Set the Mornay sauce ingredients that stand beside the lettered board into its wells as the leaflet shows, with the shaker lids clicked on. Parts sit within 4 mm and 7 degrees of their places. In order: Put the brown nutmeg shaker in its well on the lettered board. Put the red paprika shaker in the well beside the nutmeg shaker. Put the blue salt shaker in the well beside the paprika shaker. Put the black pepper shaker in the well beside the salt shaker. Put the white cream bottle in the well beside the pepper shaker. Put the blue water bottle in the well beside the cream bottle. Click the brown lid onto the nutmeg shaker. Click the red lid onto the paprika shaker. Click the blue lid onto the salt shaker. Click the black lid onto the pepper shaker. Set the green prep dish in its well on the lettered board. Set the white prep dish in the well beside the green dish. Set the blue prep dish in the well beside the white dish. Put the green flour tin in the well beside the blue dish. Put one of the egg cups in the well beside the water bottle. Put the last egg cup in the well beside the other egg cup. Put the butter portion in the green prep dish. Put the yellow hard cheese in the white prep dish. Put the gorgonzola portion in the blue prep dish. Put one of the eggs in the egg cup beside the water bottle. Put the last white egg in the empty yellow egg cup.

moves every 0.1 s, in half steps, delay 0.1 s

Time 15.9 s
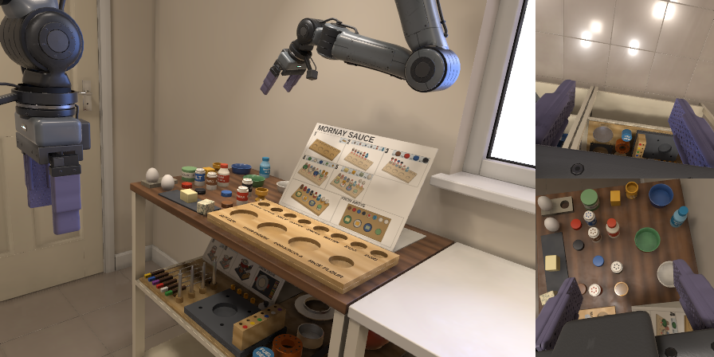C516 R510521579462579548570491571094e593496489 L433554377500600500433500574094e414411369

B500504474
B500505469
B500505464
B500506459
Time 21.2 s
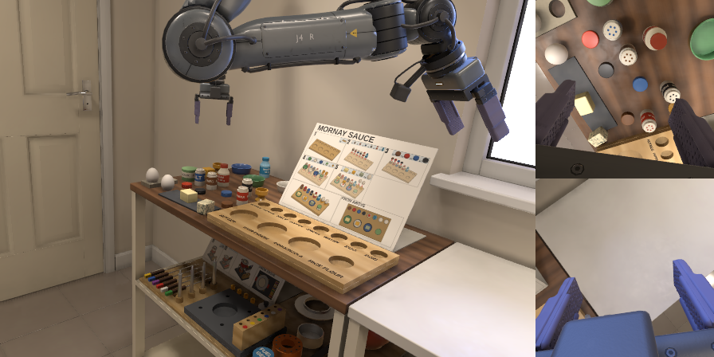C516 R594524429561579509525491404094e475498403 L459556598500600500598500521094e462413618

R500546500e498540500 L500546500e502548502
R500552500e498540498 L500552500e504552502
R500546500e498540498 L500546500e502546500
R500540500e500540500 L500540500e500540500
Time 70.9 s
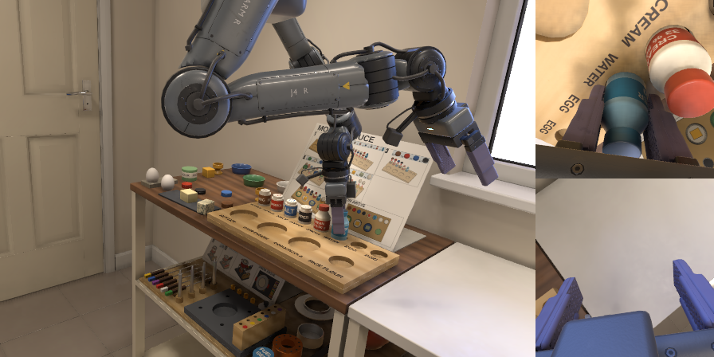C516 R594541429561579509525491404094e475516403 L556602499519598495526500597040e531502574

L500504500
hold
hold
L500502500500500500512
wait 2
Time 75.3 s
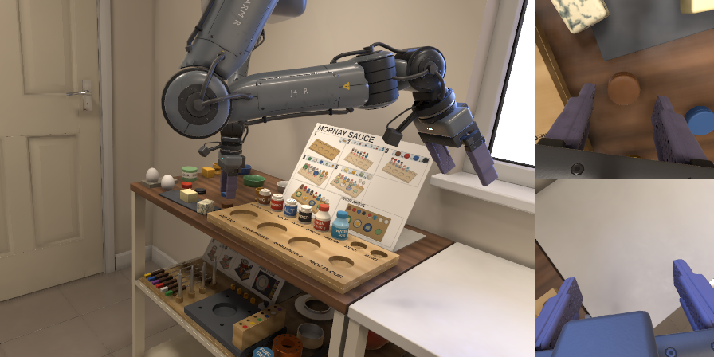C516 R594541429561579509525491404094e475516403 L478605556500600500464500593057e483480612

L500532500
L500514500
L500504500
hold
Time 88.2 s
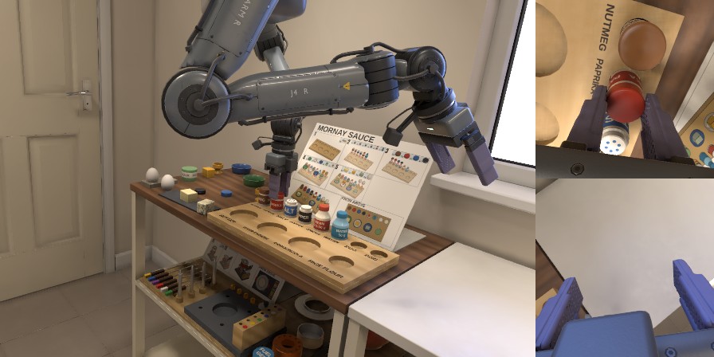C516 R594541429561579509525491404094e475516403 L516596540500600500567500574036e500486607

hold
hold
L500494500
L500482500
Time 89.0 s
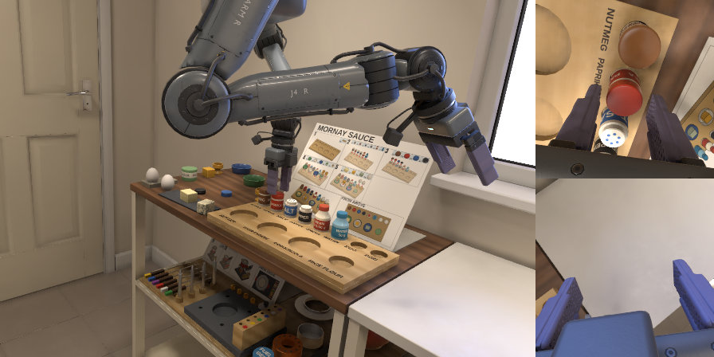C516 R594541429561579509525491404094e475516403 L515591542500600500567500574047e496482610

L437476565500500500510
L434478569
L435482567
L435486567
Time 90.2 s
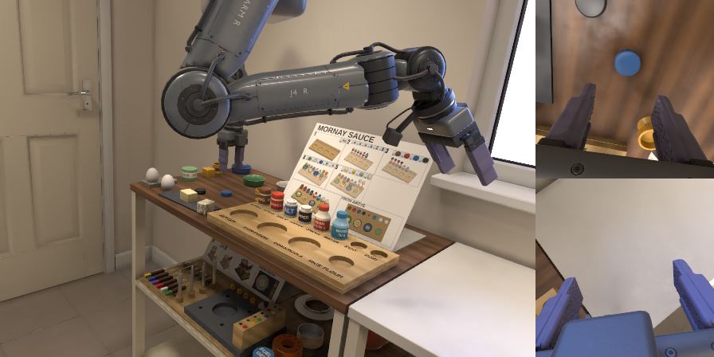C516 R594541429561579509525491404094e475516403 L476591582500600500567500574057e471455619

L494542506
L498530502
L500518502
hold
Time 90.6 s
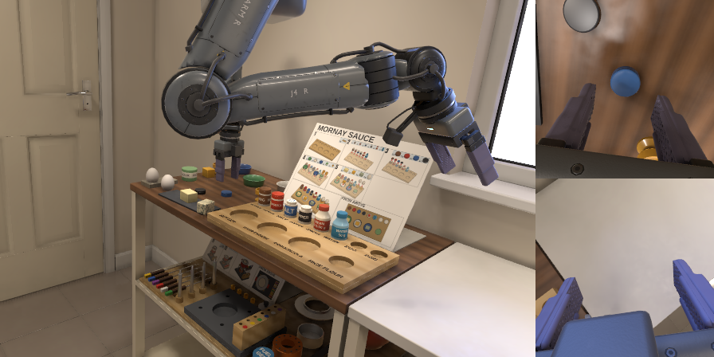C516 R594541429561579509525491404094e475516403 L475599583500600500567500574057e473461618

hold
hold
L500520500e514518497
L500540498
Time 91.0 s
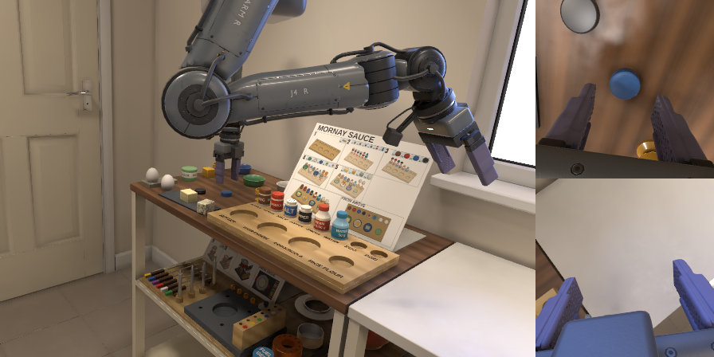C516 R594541429561579509525492404094e475516403 L474601583500600500567500574057e474463618

L504550498
L500548500500500500467
L498530500
L500514500
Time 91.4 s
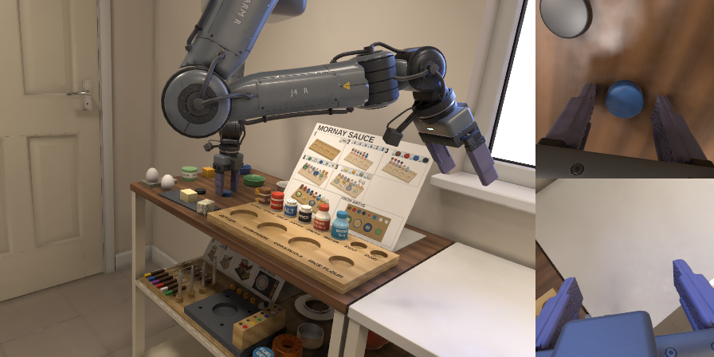C516 R594541429561579509525491404094e475516403 L475611583500600499567500574057e477471615

hold
L500502500
hold
hold
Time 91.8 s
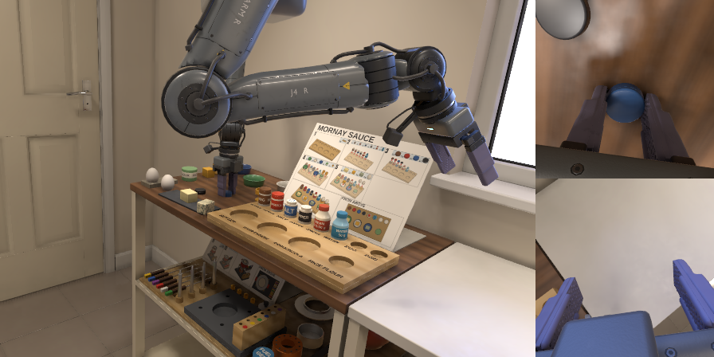C516 R594541429561579509525491404094e475516403 L475611583500600500567500574036e477472615

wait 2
L498484500
L500468500
L504456498
L510450491
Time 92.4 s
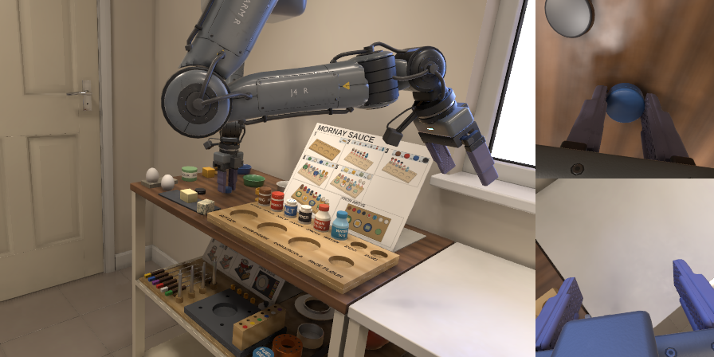C516 R594541429561579509525491404094e475516403 L475605583500600500567500574036e475466617

L523448475
L538448462
L553454447
L561462437
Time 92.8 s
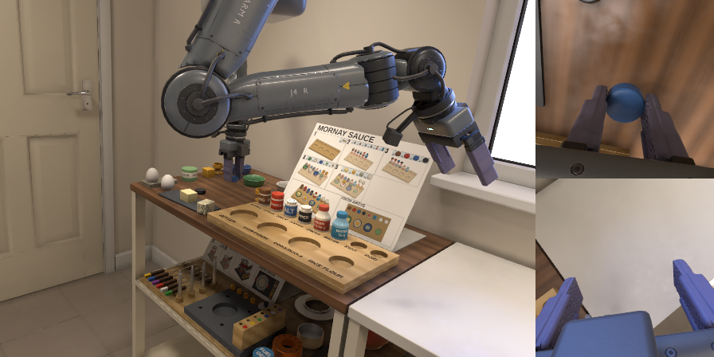C516 R594541429561579509525492404094e475516403 L483594575500600500567500574036e474460619

L568472431
L570478429
L570482427e549546488
L570486427e563550485
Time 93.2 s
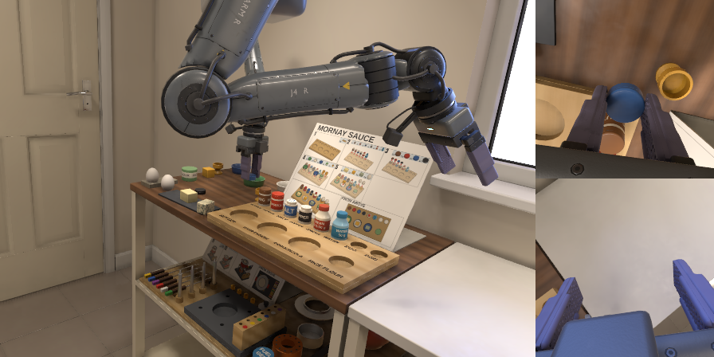C516 R594541429561579509525491404094e475516403 L498588559500600500567500574036e482467617

L570490427e567558477
L570494427
L570496427
L570500429
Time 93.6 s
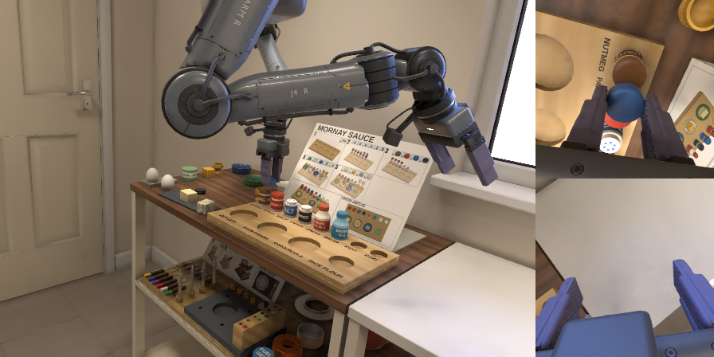C516 R594541429561579509525491404094e475516403 L514587543501600499567500574036e497480611

L563508435
L553514445
L534514464
L515514483
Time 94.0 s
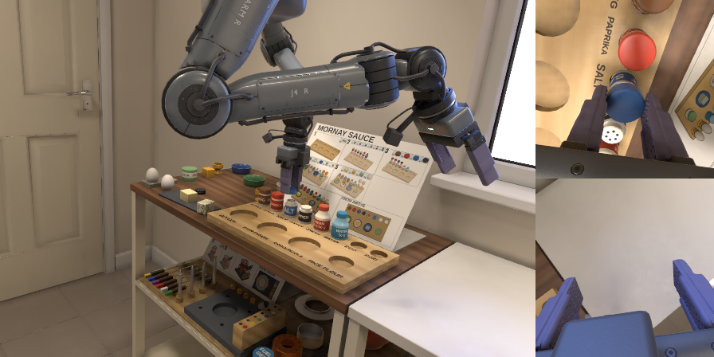C516 R595541429561579509525491404094e475516403 L525589531500600500567500574036e509491601

L504512496
L500508500
hold
hold
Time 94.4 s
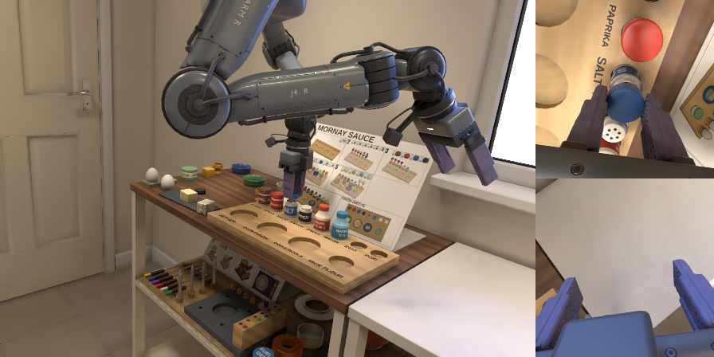C516 R594541429561579509525491404094e475516403 L526591530500600500567500574036e509492600

hold
L500508502
L502514502
L502518500
L500520500
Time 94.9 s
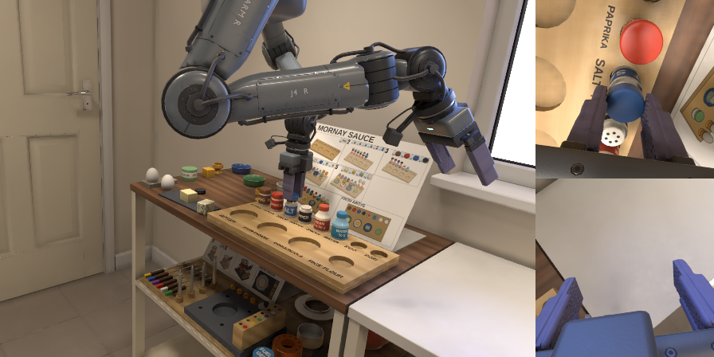C516 R594541429561579509525491404094e475516403 L526593531500600500567500574036e509492600

L500524500
L500522500e506502494
L498510500
L500502500
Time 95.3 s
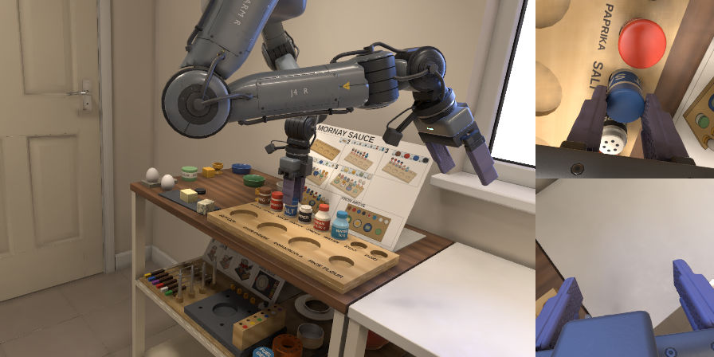C516 R594541430561579509525492404094e475516403 L526596531500600499567500574036e510492599

L500500500
hold
hold
L500500500500500500511
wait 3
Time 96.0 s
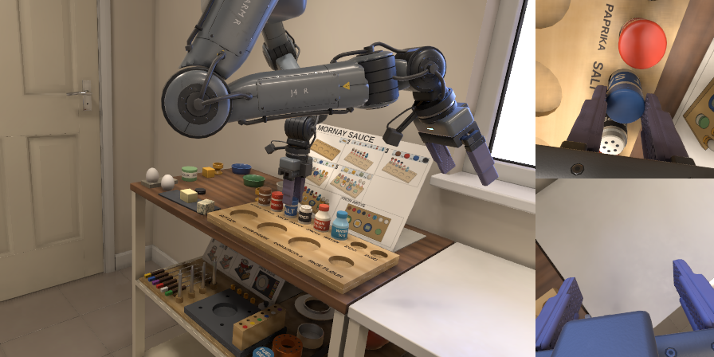C516 R594541429561579509525491404094e475516403 L526596531500600500567500574036e510492599

hold
hold
L500492500
L500480500
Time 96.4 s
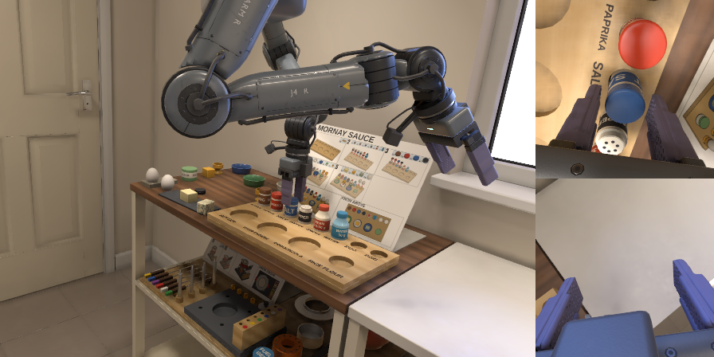C516 R594541429561579509525491404094e475516403 L526596531500600500567500574047e510492599

L498474502
L494478504
L481480513500500500510
L465480526
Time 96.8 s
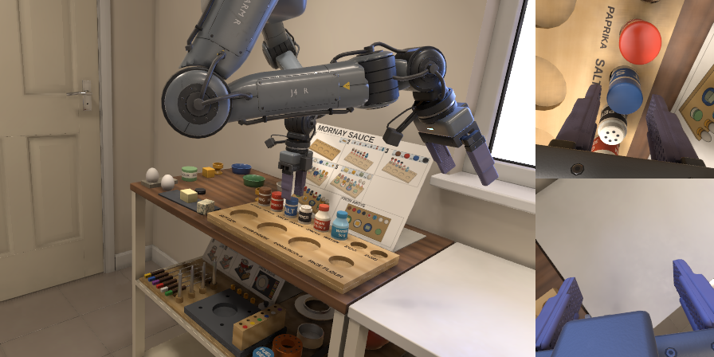C516 R594541429561579509525491404094e475516403 L525590531501600500567500574047e508490602

L444484539
L425490552
L415496560
L413500562
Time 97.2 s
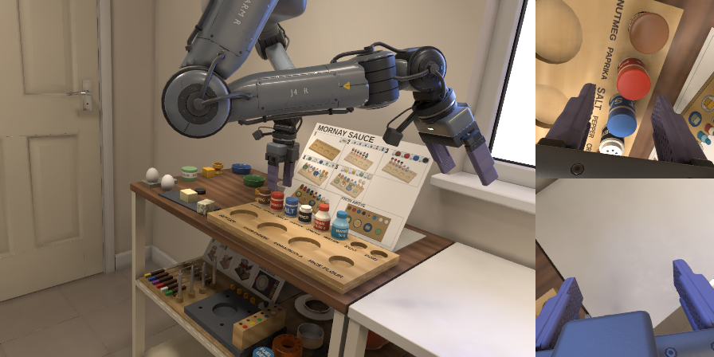C516 R594541429561579509525491404094e475516403 L511587541500600500567500574057e494480611

L415504562500500500500
L415508562
L413510562
L415510562
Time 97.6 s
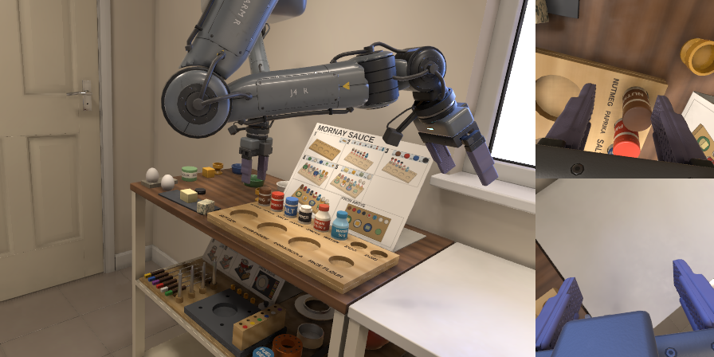C516 R594541429561579509525492404094e475516403 L492588555500600500567500574057e479467617

L417512562
L417514562
L415516562
L415516560
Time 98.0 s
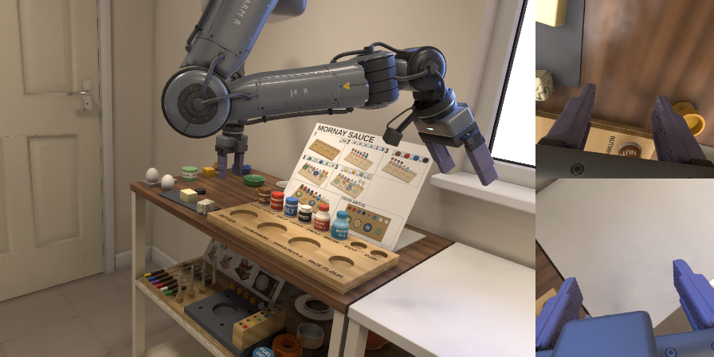C516 R594541429561579509525492404094e475516403 L473591569500600500567500574057e472460618

L417520558
L421526556
L440526543
L467520524e506518496
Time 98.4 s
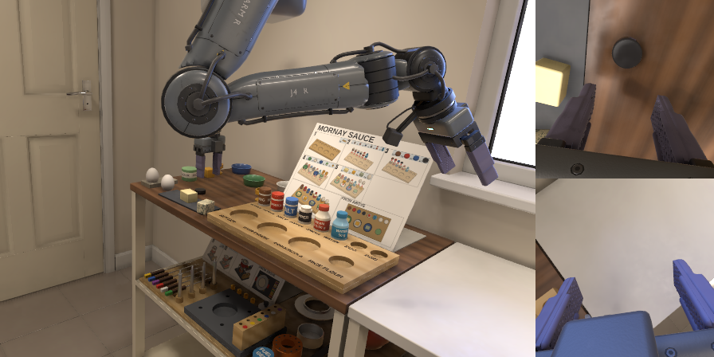C516 R594541429561579509525491404094e475516403 L455596582500600500567500574057e469461618

L488516509
L498512504
L498506500
hold
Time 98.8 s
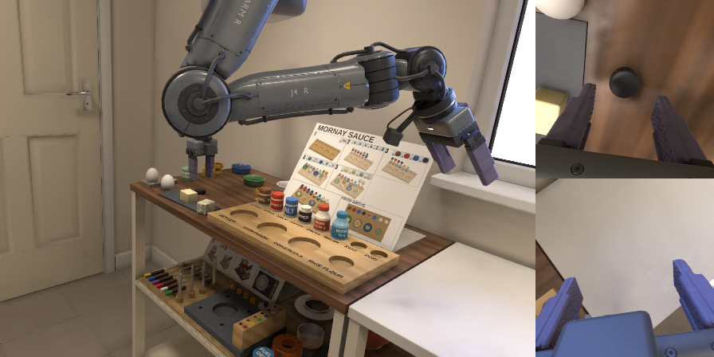C516 R594541429561579509525491404094e475516403 L452599584500600500567500574057e470463617

hold
L500520500
L500540500
L502548498
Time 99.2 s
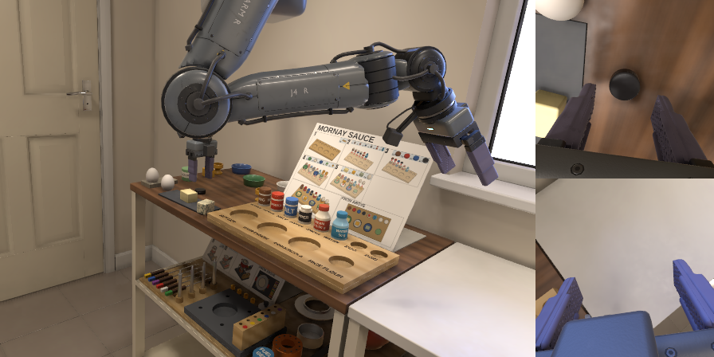C516 R594541429561579509525492404094e475516403 L452603584500600500567500574057e471468616

L500546500500500500467
L500532500
L500516500
hold
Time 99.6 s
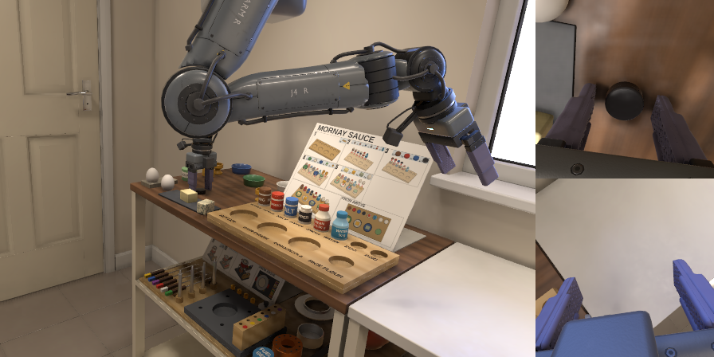C516 R594541429561579509525491404094e475516403 L453611584500600500567500574047e473474614

hold
hold
hold
hold
L500484500
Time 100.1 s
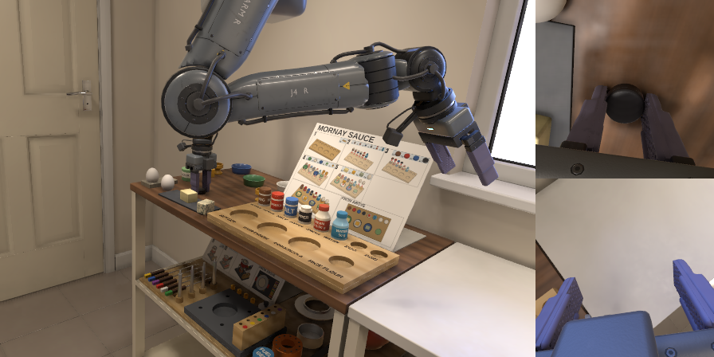C516 R594541429561579509525491404094e475516403 L453611584500600500567500574036e473474614

L500468498
L504458498
L512456493
L531454480
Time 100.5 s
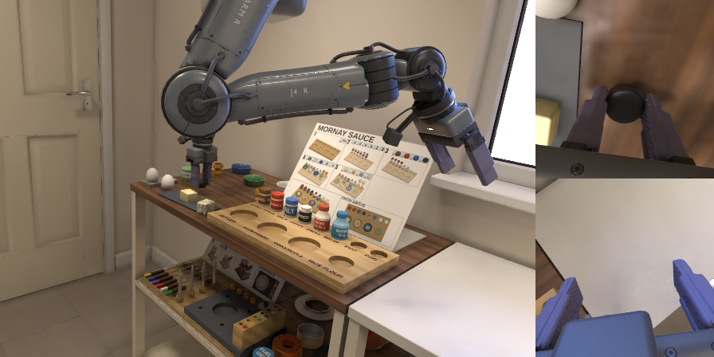C516 R594541429561579509525491404094e475516403 L454603583500600500567500574036e471466616

L548452464
L565456449
L577466442
L581474438
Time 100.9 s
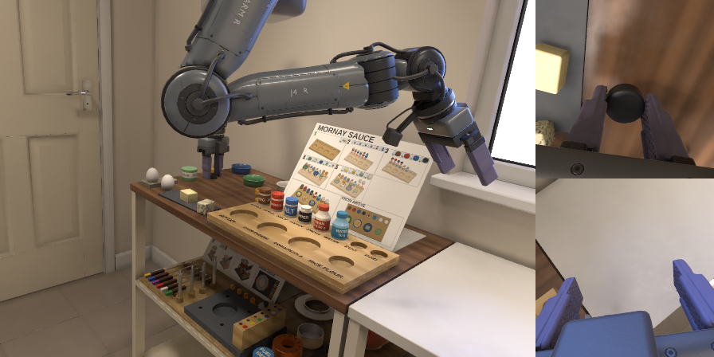C516 R594541429561579509525491404094e475516403 L467593573500600500567500574036e471461618

L583478436
L583482436
L583486436e542536494
L585488436
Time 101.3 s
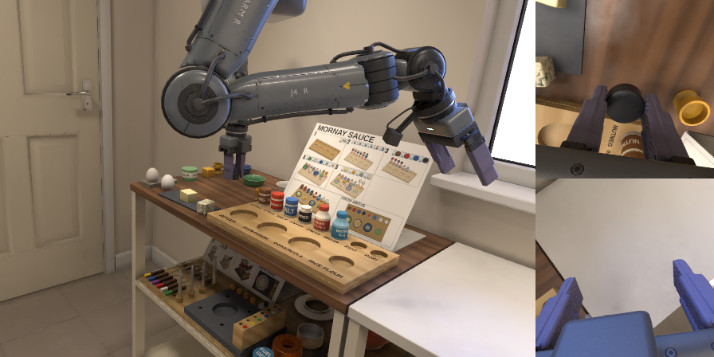C516 R594541429561579509525491404094e475516403 L486589558500600500567500574036e478466617

L587490434
L583492436500500502500
L583492436
L583494436
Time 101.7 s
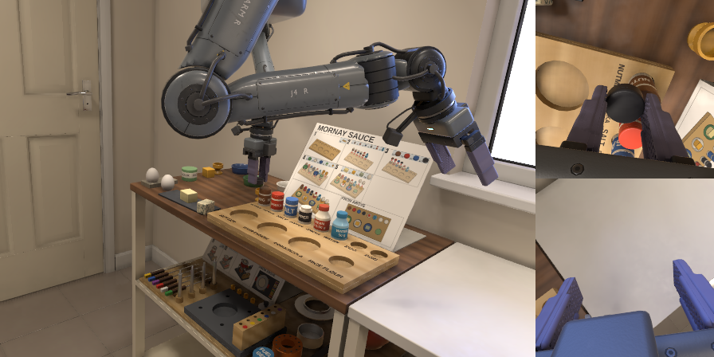C516 R594541429561579509525491404094e475516403 L505587544500600500567500574036e491478613

L583498434
L585500434e589560442
L583502436e587550436
L581508438
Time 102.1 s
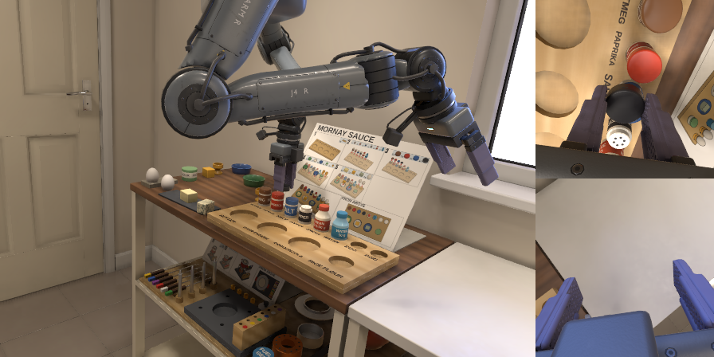C516 R594541429561579509525491404094e475516403 L524587530500600500567500574036e510491601

L573514444
L548514462
L523512483
L506512496
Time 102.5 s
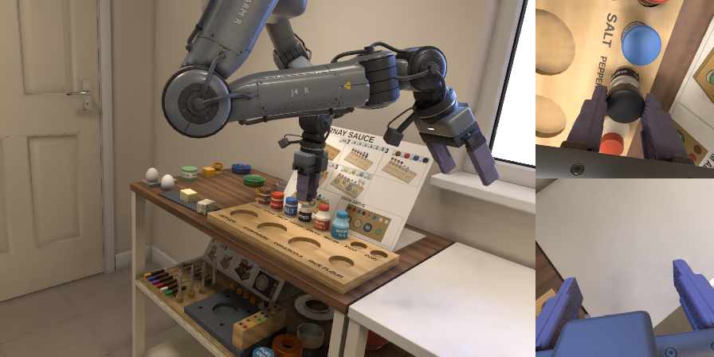C516 R594541429561579509525491404094e475516403 L535590521500600500567500574036e519496591

L500508498
hold
L500502500
hold
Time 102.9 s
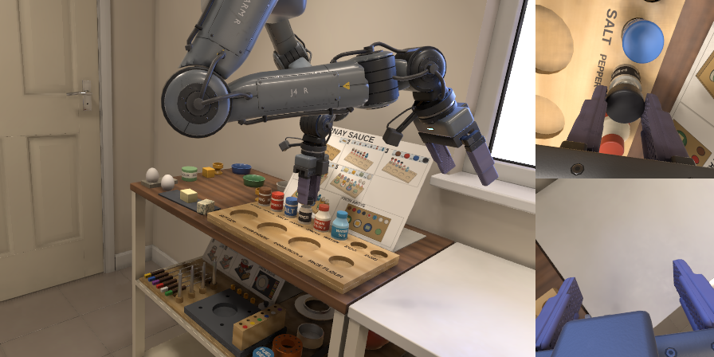C516 R594541429561579509525491404094e475516403 L535591521500600500567500574036e519497590

hold
L500506500
L500514502
L500520500
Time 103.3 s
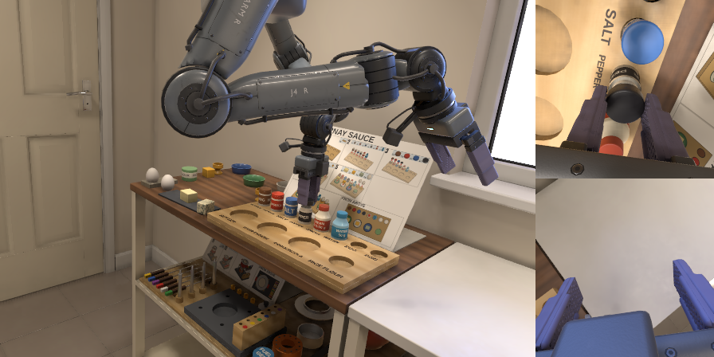C516 R594541429561579509525491404094e475516403 L535592521500600500567500574036e519497590

L500522500
L500522500
L498520500
L498512500
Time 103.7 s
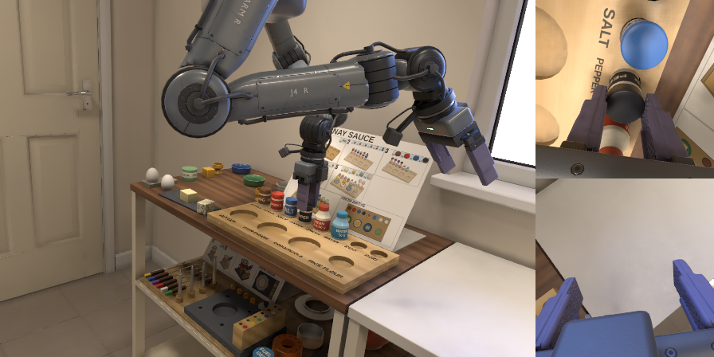C516 R594541430561579509525492404094e475516403 L535596521500600500567500574036e518498590

L498502500
L500498502
hold
hold
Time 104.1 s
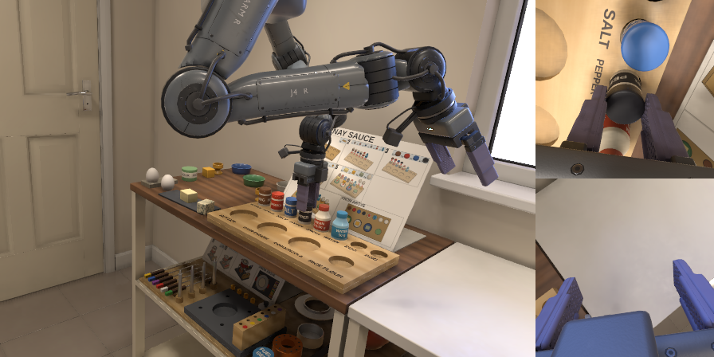C516 R594541429561579509525491404094e475516403 L535596521500600500567500574036e518498590

L500500500
L500500498500500500511
hold
hold
hold
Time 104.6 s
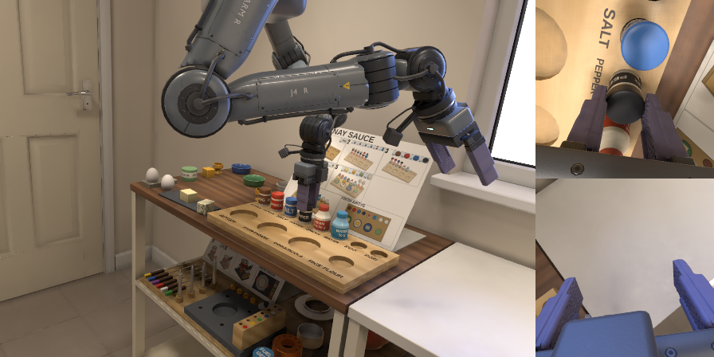C516 R594541429561579509525491404094e475516403 L535596521500600500567500574044e518498590

hold
hold
L500498502
L498488502
L498476500
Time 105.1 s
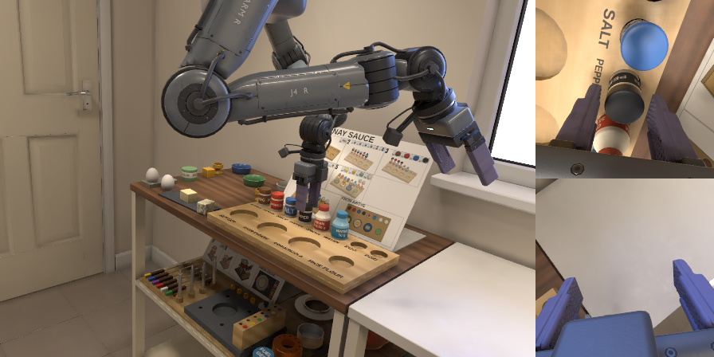C516 R594541429561579509525491404094e475516403 L535595521500600500567500574047e518498590

L498474504
L493478512500500500540
L480478531500500500540e486476531
L467478554500500500540
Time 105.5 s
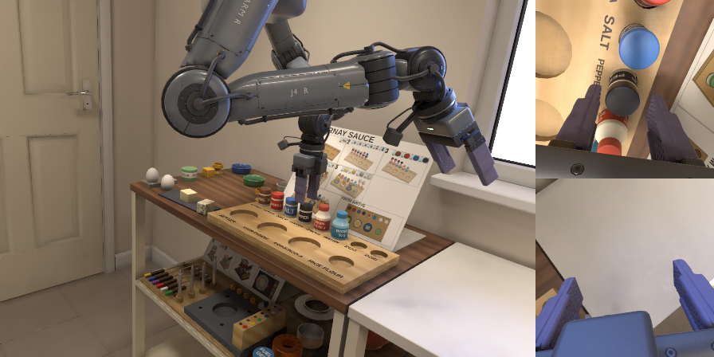C516 R594541429561579509525491404094e475516403 L532588526500600500567500574047e516495594

L454484576500500500540
L443492589500500500540
L443496595500500500535
L445498595
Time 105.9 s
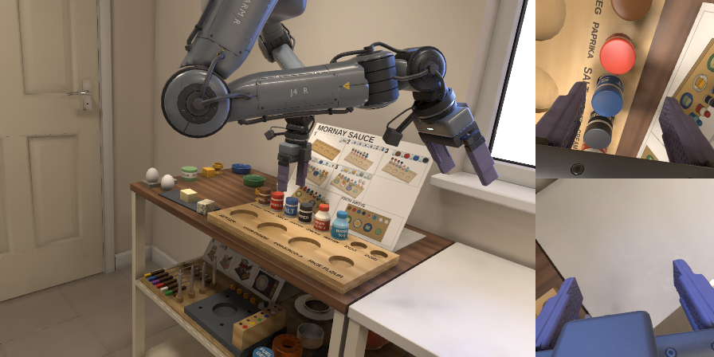C516 R594541429561579509525492404094e475516403 L522587543500600500567500574088e501482609

L447500593
L449504596
L451506598
L451506600
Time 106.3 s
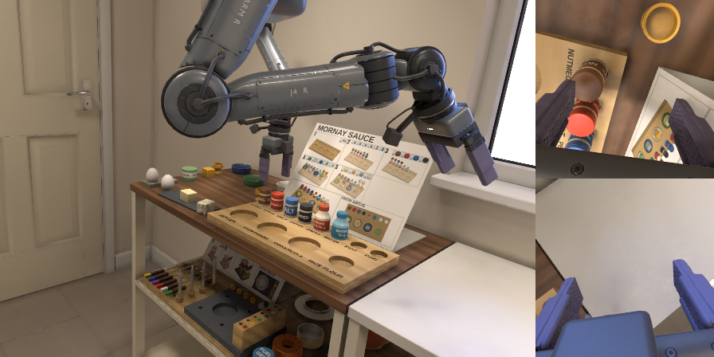C516 R594541429561579509525492404094e475516403 L510587564500600500567500574094e485467617

L455506600
L459508600
L463510602
L465510602
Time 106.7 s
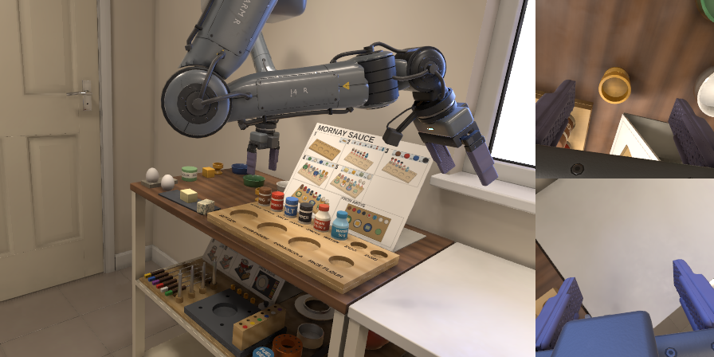C516 R594541429561579509525492404094e475516403 L501589587500600500567500574094e475455620

L469512603
L475514605
L486518607
L497520600
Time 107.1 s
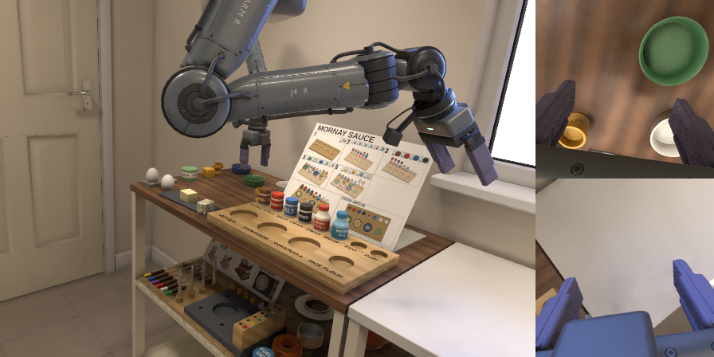C516 R594541429561579509525492404094e475516403 L496592610500600500567500574094e473451620

L504518570
L508516538
L505512516
L502506506
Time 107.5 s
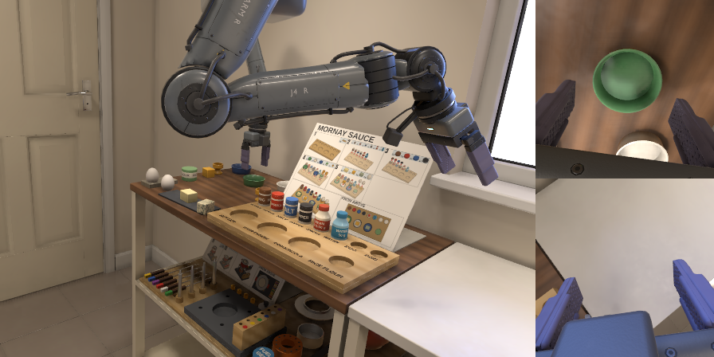C516 R594541429561579509525491404094e475516403 L497596621500600500567500574094e474454620

L500504502
hold
hold
hold
L500520498
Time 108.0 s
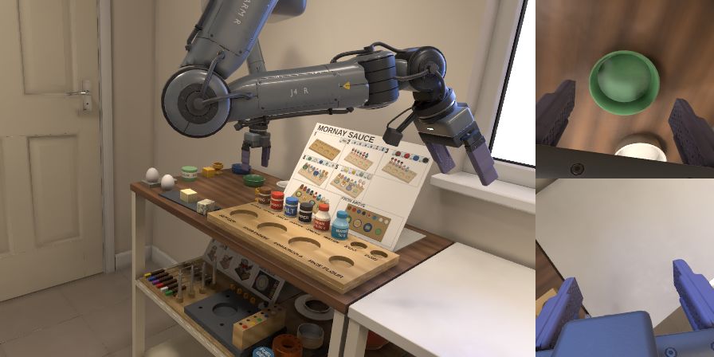C516 R594541429561579509525491404094e475516403 L497596621500600500567500574094e475454620

L500540498e520536495
L500550496e526542493
L502546500500500500478
L500532500
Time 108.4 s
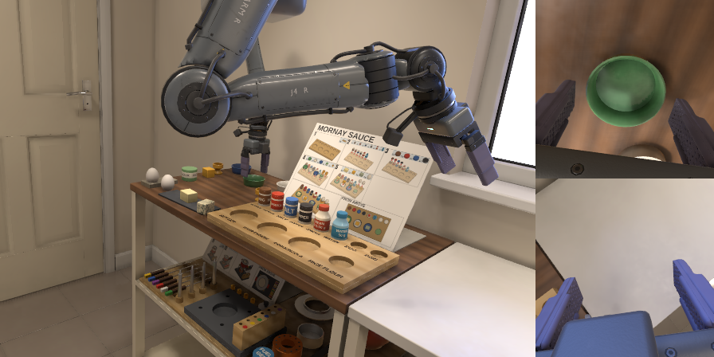C516 R594541429561579509525491404094e475516403 L497605621500600500567500574094e479463618

L500514502
L500504502
hold
L500500500
